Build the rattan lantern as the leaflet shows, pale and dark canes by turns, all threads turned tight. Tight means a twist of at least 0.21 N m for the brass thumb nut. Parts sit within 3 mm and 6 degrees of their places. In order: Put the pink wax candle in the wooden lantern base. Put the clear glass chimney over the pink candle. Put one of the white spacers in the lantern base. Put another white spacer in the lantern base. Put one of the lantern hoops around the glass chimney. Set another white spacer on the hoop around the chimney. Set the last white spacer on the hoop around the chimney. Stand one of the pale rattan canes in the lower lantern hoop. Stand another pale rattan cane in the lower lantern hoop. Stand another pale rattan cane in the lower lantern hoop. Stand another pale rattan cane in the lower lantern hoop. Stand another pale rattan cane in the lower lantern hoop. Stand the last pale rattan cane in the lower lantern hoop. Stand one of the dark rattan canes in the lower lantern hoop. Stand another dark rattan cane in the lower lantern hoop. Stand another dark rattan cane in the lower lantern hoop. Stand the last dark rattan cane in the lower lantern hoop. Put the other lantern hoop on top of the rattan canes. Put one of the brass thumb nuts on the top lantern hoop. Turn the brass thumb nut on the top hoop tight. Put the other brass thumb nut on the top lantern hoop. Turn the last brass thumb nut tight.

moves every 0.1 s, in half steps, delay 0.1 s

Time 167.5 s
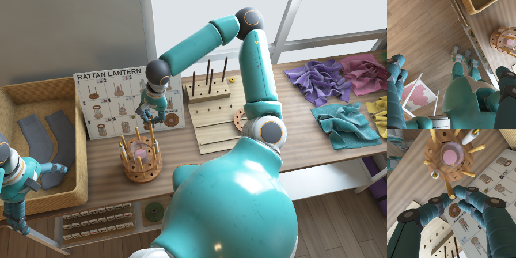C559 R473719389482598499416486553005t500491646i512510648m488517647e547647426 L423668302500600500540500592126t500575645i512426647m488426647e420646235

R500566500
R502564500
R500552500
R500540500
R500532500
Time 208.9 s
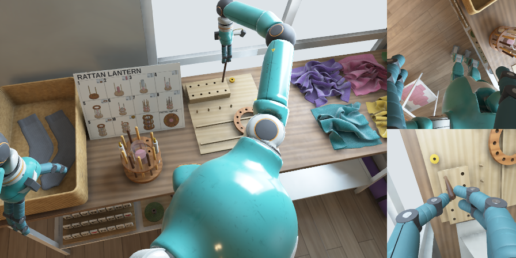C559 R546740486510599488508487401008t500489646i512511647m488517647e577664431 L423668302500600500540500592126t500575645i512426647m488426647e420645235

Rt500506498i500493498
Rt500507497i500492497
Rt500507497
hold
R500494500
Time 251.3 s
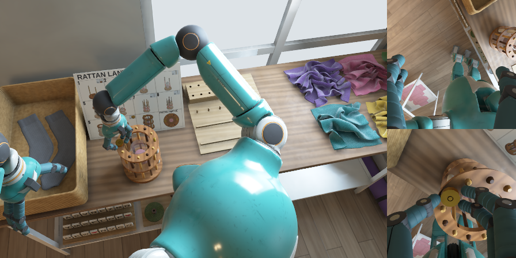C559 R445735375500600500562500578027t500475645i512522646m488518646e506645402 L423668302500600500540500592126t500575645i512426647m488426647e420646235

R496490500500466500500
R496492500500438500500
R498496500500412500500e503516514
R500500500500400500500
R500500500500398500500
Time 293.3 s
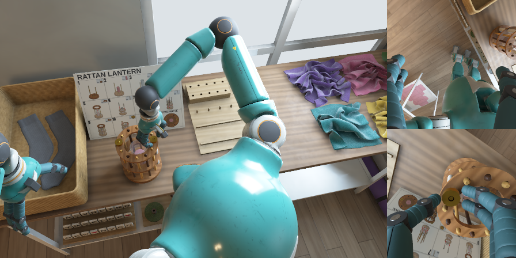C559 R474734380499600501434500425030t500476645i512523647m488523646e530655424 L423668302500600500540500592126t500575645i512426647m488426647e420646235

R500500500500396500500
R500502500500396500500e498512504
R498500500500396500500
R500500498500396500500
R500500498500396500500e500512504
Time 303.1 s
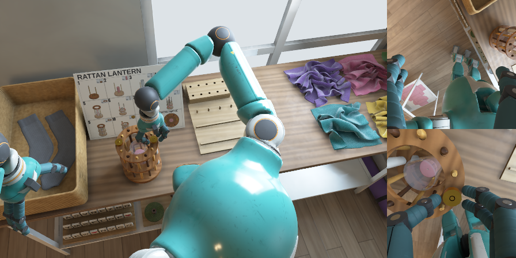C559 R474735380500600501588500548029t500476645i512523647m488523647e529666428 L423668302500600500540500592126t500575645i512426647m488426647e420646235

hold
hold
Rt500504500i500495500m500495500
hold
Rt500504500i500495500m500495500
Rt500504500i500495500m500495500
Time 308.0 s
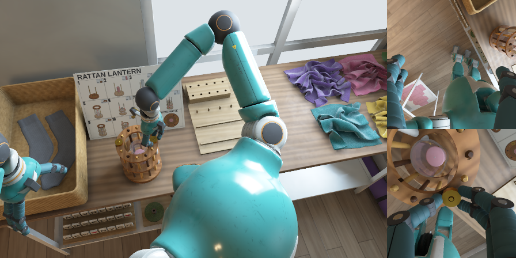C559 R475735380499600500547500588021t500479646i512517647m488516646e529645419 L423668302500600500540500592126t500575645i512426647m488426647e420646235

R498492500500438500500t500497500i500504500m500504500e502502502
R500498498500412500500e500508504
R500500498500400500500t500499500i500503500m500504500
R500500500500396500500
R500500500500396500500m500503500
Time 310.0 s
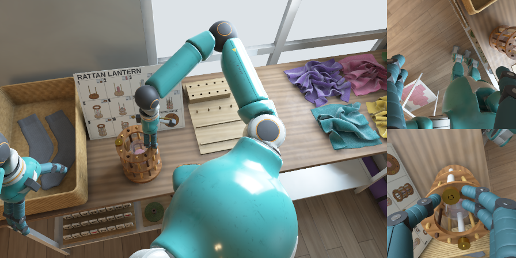C559 R474733380499600501502501400030t500476646i512523647m488523646e530660426 L423668302500600500540500592126t500575645i512426647m488426647e420645235

R500500500500398500500
R500500498500398500500
R500500498500396500500e498510502
R500500500500396500500
R500500500500398500500
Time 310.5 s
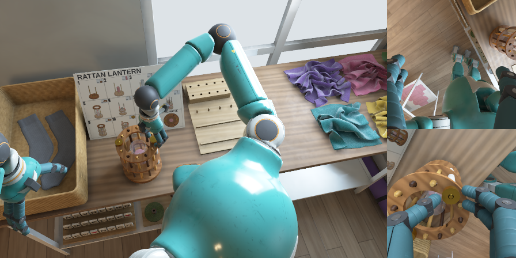C559 R474734380500600501584501446030t500476646i512523647m488523646e530663427 L423668302500600500540500592126t500575645i512426647m488426647e420646235

R500502500500398502500e500510502
R500502500500398502500
R500502500500402500500
R500504500500424500500
R500506500500452500500
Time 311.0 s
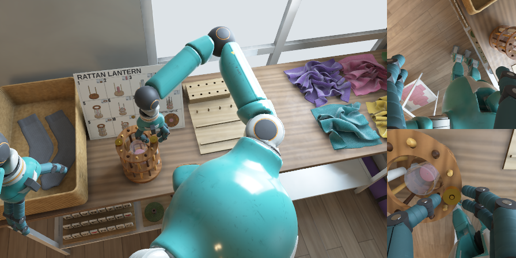C559 R474734380500600501593500536030t500476646i512523647m488523646e530667428 L423668302500600500540500592126t500575645i512426647m488426647e420646235

R500506500500478500500
R500506500
hold
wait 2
Rt500506500i500495500m500496500
hold
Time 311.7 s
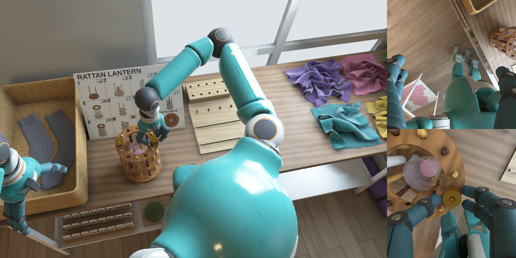C559 R474735380499600501587500549030t500476646i512523647m488523646e529668429 L423668302500600500540500592126t500575645i512426647m488426647e420646235

Rt500506500i500495500m500496500
Rt500501500i500495500m500496501
Ri500500499m500496500
Rt500500499i500500499m500495500
Rt500505498i500496499m500498499
Rt500509497i500493498m500496498
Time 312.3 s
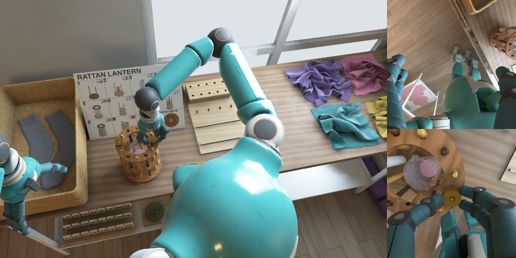C559 R474735380499600501587500549021t500480646i512518647m488517647e529668429 L423668302500600500540500592126t500575645i512426647m488426647e420646235

Rt500511497i500492498m500495498
Rt500510497
R500500500500508500500
R500500500500522500500m500494498e500490498
R500500500500548500500
R500500502500580500500
R500500502500600500500
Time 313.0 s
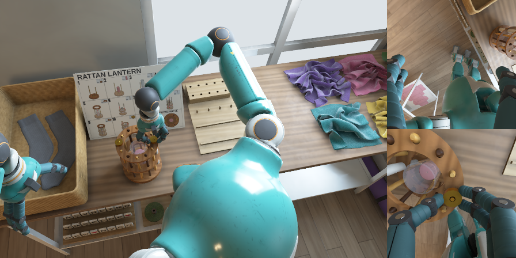C559 R474735380499600501595501532019t500481646i512518647m488517647e529667428 L423668302500600500540500592126t500575645i512426647m488426647e420646235

R500500502500604500500e500486496
R500500502500604500500
R500500502500606500500
R500500502500608500500e500488496
R500500502500606500500
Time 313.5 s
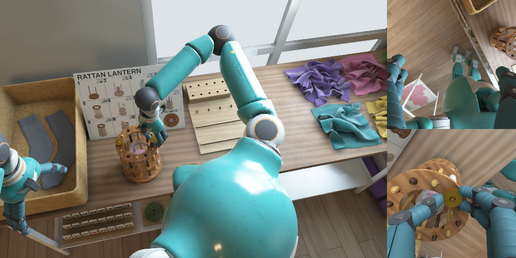C559 R474735380499600501580501440019t500481646i512518647m488517646e530665428 L423668302500600500540500592126t500575645i512426647m488426647e420646235

R502500502500604500500
R502500502500606500500e500488496
R502500502500606500500
R502500500500606500500
R502500500500606500500e500486496
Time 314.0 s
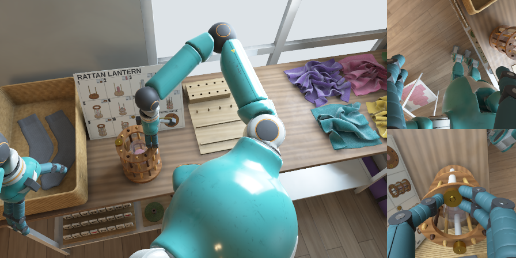C559 R474735380499600501492501400019t500482646i512518647m488517647e530661427 L423668302500600500540500592126t500575645i512426647m488426647e420645235

R502500500500604500500
R502500500500606500500
R502500500500608500500e501484494
R502500500500606500500
R502500500500606500500
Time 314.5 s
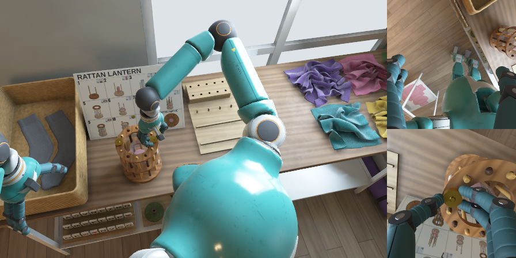C559 R475736380499600501412500453019t500481646i512518647m488517647e530658426 L423668302500600500540500592126t500575645i512426647m488426647e420645235

R500500500500606500500e500486496
R500500500500606500500
R500500500500606500500
R500500500500606500500t500510497i500491498m500493498e501484494
R500500500500604500500t500511496i500490497m500492497
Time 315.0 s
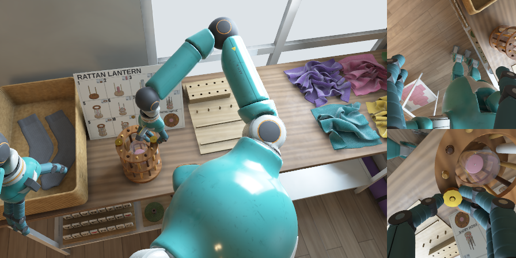C559 R475736380500600501413499549019t500481646i512518647m488517646e530655424 L423668302500600500540500592126t500575645i512426647m488426647e420646235

R500500500500606500500t500512495
R500500500500606500500e499480490
R500500500502604500500
R500500500502606500500
R500500502500606500500
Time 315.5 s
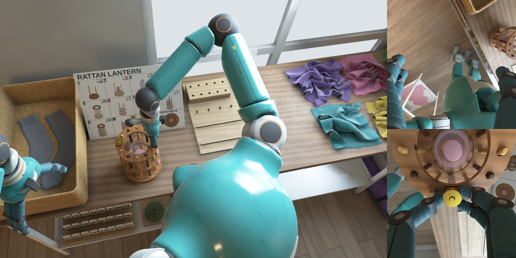C559 R475736380500600501494499600018t500481646i512517647m488516646e529650422 L423668302500600500540500592126t500575645i512426647m488426647e420646235

R500500502500582500500t500510496i500492497m500495498
R500500502500540500500t500512496i500491497m500494498
hold
hold
R500500502500498500500t500510497i500494498m500495499e500492496
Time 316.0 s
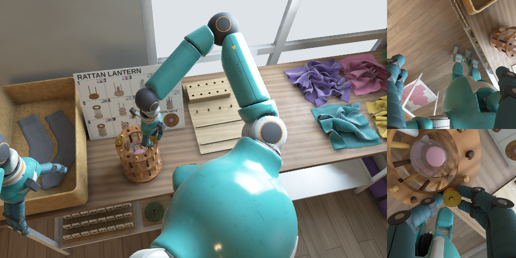C559 R475736379499600501549500587019t500481646i512517647m488516646e529648421 L423668302500600500540500592126t500575645i512426647m488426647e420646235

R500498502500494500500t500503499i500498499m500498499e500492496
R500492502500482500500t500499500i500501500m500501500
R498486502500468500500t500498500i500502500m500502500
R498488502500438500500t500497500i500503500m500503500
R500496500500412500500t500497500i500504500m500504500
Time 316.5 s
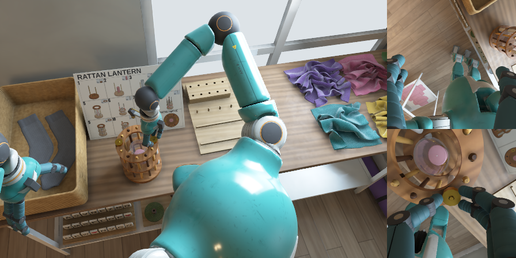C559 R474734380499600501537500593022t500478646i512518647m488517646e529647421 L423668302500600500540500592126t500575645i512426647m488426647e420646235

R500500500500400500500i500504500m500504500e501514508
R500500498500396500500t500499499m500503500
R500502498500396500500m500502500
R500502500500396500500e501516508
R500500500500398500500m500501500
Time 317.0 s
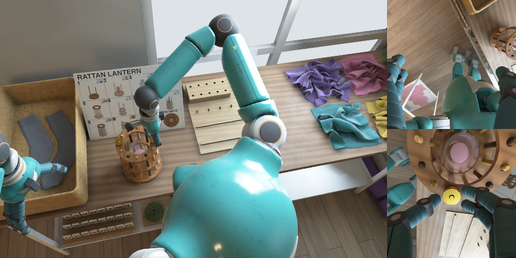C559 R474734380499600501449499586029t500476645i512523647m488522646e530652423 L423668302500600500540500592126t500575645i512426647m488426647e420646235

R500498500500396500500
R500500500500396500500e501514506
R500500500500396500500
R500500498500398500500
R500502500500398500500e499512506
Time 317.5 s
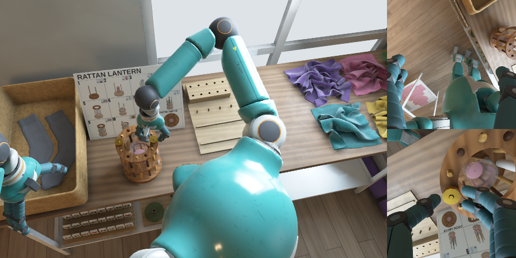C559 R474733380499600501400499506030t500476645i512523647m488523646e530656425 L423668302500600500540500592126t500575645i512426647m488426647e420645235

R500500500500396500500
R500500500500396500500
R500498500500396500500e500510502
R500500500500398500500
R498500500500398500500
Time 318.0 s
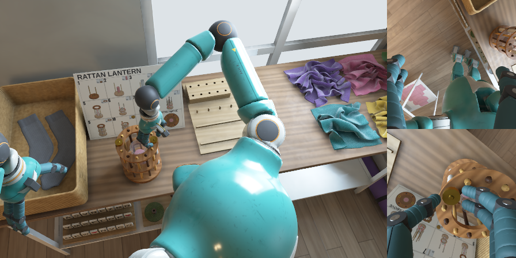C559 R475734380499600501440500420030t500476645i512523647m488523646e530659426 L423668302500600500540500592126t500575645i512426647m488426647e420646235

R500502500500396500500e498512504
R500500500500396500500
R500500500500396500500
R500498498500398500500e500508502
R500500500502398500500
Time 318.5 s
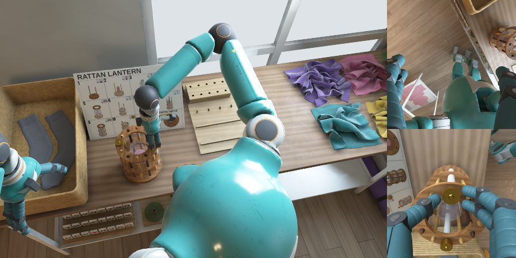C559 R474734380499600500532501405030t500476645i512523647m488523646e530663428 L423668302500600500540500592126t500575645i512426647m488426647e420646235

R500500500502396500500
R500502500500396500500e500510502
R500500500500398500500
R500500500500398500500
R500504498500398500500e500512504
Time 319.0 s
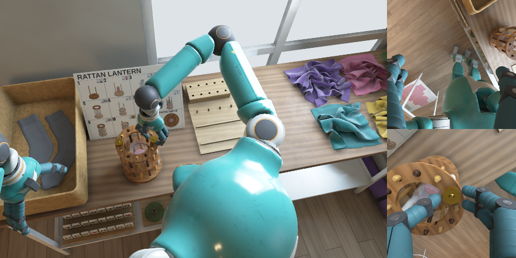C559 R474733380499600501597501474030t500476645i512523647m488523646e530666428 L423668302500600500540500592126t500575645i512426647m488426647e420645235

R500504500500400500500
R500504500500424500500
R500506500500452500500
R500506500500476500500
R500506500
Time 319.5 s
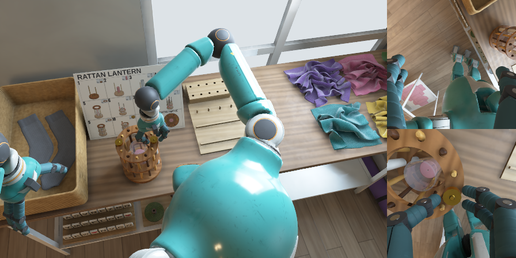C559 R474735380499600501588500548030t500476645i512523647m488523646e529669429 L423668302500600500540500592126t500575645i512426647m488426647e420646235

R500504500
hold
hold
Rt500503500i500496500m500496500
Rt500504500i500495500
Rt500504500i500495500m500496500
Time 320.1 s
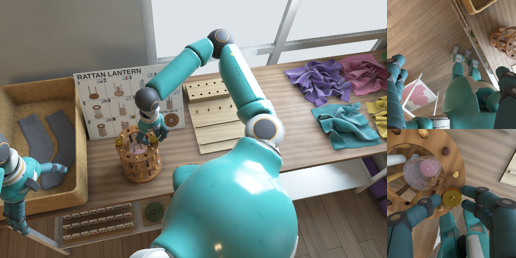C559 R474736380499600501586500551027t500477645i512521647m488521646e529670429 L423668302500600500540500592126t500575645i512426647m488426647e420646235

Rt500504500i500495500m500496500
Rt500499500i500499500m500496500
Rt500499500m500495500
Rt500503499i500497499m500499500
Rt500508498i500493498m500496498
R498502500500502500500t500509498i500493498m500495498
R500502500500516500500
R500500500500534500500i500493498m500494498e500492498
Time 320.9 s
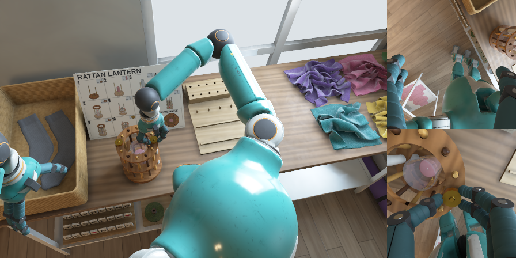C559 R474736380499600501586500550020t500480645i512518647m488517646e529670429 L423668302500600500540500592126t500575645i512426647m488426647e420646235

R500500502500564500500
R498500502500592500500t500508497
R498500502500602500500i500493498e500488498
R500500502500604500500
R500500502500604500500i500492497
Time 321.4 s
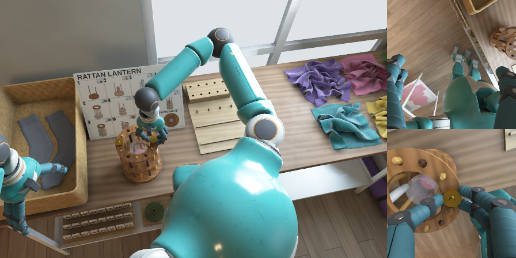C559 R474736380499600501599501487019t500481645i512517647m488517646e529667428 L423668302500600500540500592126t500575645i512426647m488426647e420646235

R500500502500604500500m500494498e502488498
R500500502500604500500
R500500502500604500500t500509497m500493498
R502500502500606500500i500491497
R502500502500606500500t500510496e500486496
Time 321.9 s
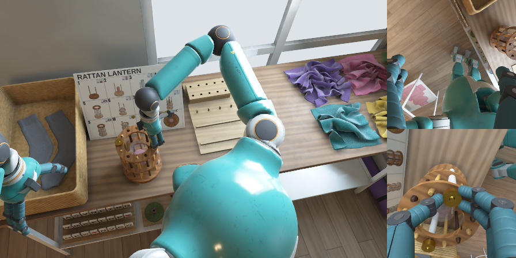C559 R474736380499600501543501410019t500481645i512517647m488517646e530665428 L423668302500600500540500592126t500575645i512426647m488426647e420646235

R502500502500604500500m500492497
R502500502500604500500
R502500502500606500500e502486496
R502500502500606500500i500490497
R502500500500606500500
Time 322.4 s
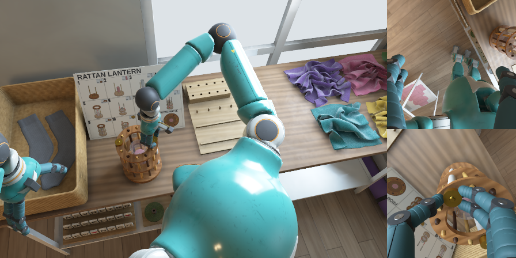C559 R474736380499600501448500414019t500481645i512518647m488517646e530662427 L423668302500600500540500592126t500575645i512426647m488426647e420646235

R502502500500604500500e498486496
R502500500500604500500
R502500500500604500500
R502500500500606500500e501486494
R502500500500600500500
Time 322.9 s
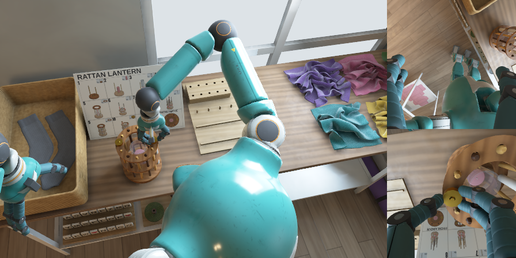C559 R475736380499600501400499496019t500481645i512518647m488516646e530659426 L423668302500600500540500592126t500575645i512426647m488426647e420646235

R502500500500560500500
R500502500500522500500
hold
hold
Rt500507498i500492498m500495499
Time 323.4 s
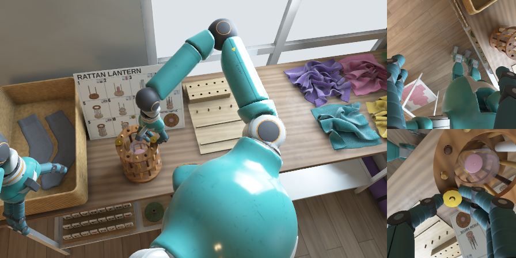C559 R475736380499600501410499543019t500481645i512518647m488516646e530657425 L423668302500600500540500592126t500575645i512426647m488426647e420646235

Rt500502499i500497499m500498499
Rt500499500i500501500m500501500
Rt500498500i500502500m500502500
Rt500497500i500503500m500503500
Ri500503500m500503500
hold
Ri500502500m500502500
R500498500500496500500m500502500
R498492500500484500500m500502500
R496486500500468500500t500499500
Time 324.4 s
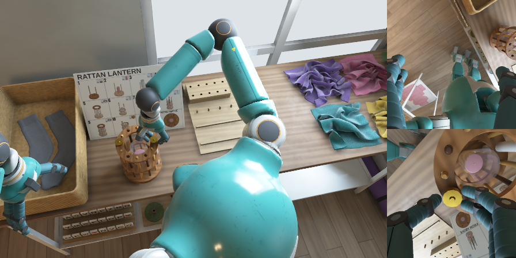C559 R475736380499600501409499542028t500477645i512522647m488521646e530657425 L423668302500600500540500592126t500575645i512426647m488426647e420646235

R498488498500442500500
R500494498500420500500e502504502
R500498500500410500500m500501500
R498500500500408500500
R500502500500408500500e500510504
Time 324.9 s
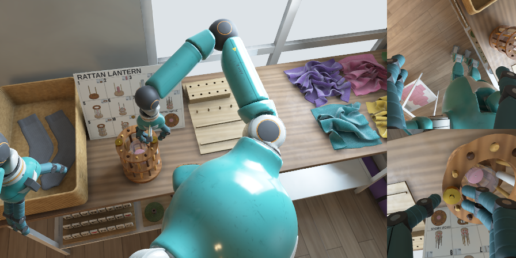C559 R475733380499600501401499484029t500476645i512523647m488522646e530658426 L423668302500600500540500592126t500575645i512426647m488426647e420645235

R500500500500408500500
R500500500500408500500
R500502500500412500500
R500506500500432498500e498508502
R500508500500454498500
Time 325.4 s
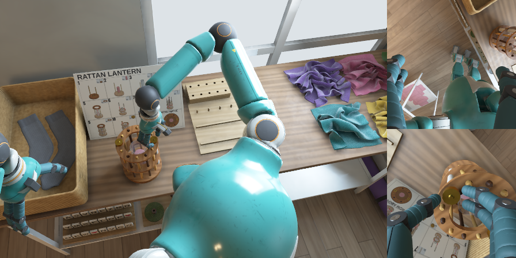C559 R474734380499600501447500415030t500476645i512523647m488523646e530662427 L423668302500600500540500592126t500575645i512426647m488426647e420646235

R500508500500476500500
R500508500
R500504500
hold
hold
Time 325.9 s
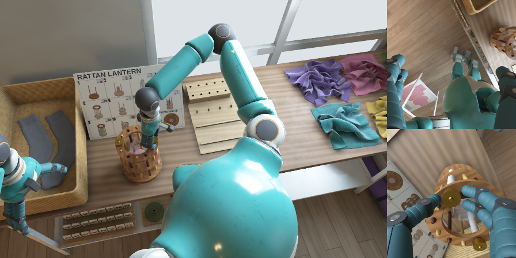C559 R474736380499600501467501406030t500476645i512523647m488523646e530663427 L423668302500600500540500592126t500575645i512426647m488426647e420646235

Rt500503500i500494499m500497500
Rt500504500m500496500
Rt500504500i500494499m500496500
Rt500499500i500495500m500496500
Ri500496500m500496500
Ri500501500m500496500
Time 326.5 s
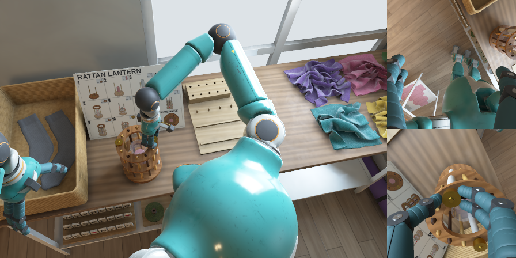C559 R475736380499600501467501406022t500477645i512516647m488518646e530663427 L423668302500600500540500592126t500575645i512426647m488426647e420646235

Rm500496500
Ri500499500m500501500
Rt500511496i500490497m500492497
Rt500519493i500484494m500486494
R500500500500502500500t500515494i500487495m500488495
R500500500500516500500t500517493i500485494m500486495
R500500500500534500500t500520492i500483493m500484494
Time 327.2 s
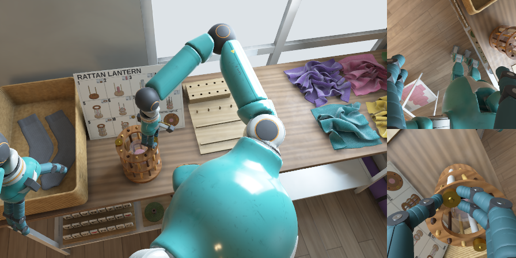C559 R474736380499600501466501406018t500480644i512515646m488515646e530663427 L423668302500600500540500592126t500575645i512426647m488426647e420646235

R500500500500560500500t500521491
R500500500500582500500t500522491i500482493m500483493e500486496
R500500500500590500500t500522490i500481492m500482493
R500500500500592500500t500523490
R500500500500594500500m500481492
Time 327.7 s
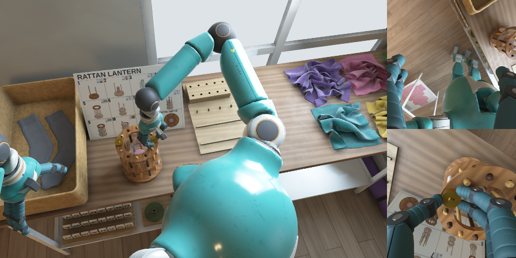C559 R474736380499600501419500441017t500480644i512514646m488515646e530661427 L423668302500600500540500592126t500575645i512426647m488426647e420646235

R500500500500592500500t500524489i500480491e500486496
R502500500500582500500
R502502500500570500500t500525488i500479490m500480491
R502502500500564500500
R502504500500564500500t500526487i500478490
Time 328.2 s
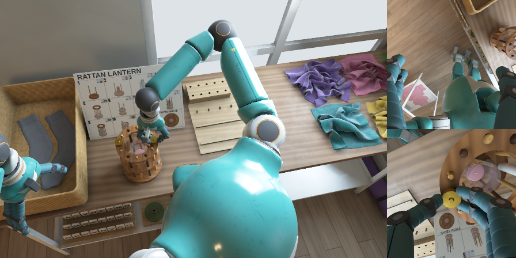C559 R474736380499600501401499517017t500480644i512514646m488515646e530658426 L423668302500600500540500592126t500575645i512426647m488426647e420646235

R500504500500564500500t500527486i500477489m500478490e498490496
R500504500500564500500t500528485i500476488m500477489
R500504500500564500500t500528486
R500504500500564500500i500476489
R502504500500566500500
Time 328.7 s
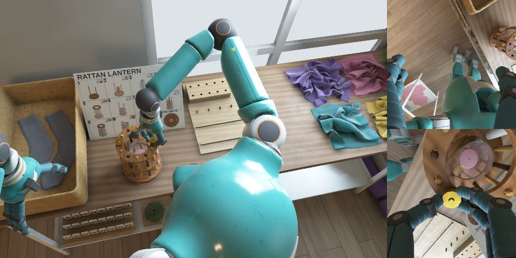C559 R474736380499600501429498570017t500481644i512514646m488515646e529656425 L423668302500600500540500592126t500575645i512426647m488426647e420646235

R502504500500564500500e498490496
R500504500498564500500
R500504500498564500500
R500504500500566500500
R500504500500566498500e497488494
